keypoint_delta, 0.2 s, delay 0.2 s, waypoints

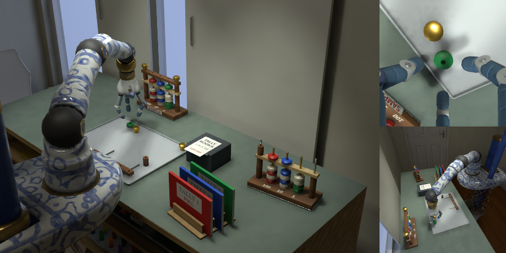R -250 959 1851, 0 100 -1, -97 0 25, 55, tips 0 -35 146, 31 18 146, -30 18 146. Base. Camera 1029, -1 49 87, 100 1 0

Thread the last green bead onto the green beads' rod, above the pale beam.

R498513501495501504504500502t500500500i500499500m500500500 B500500500
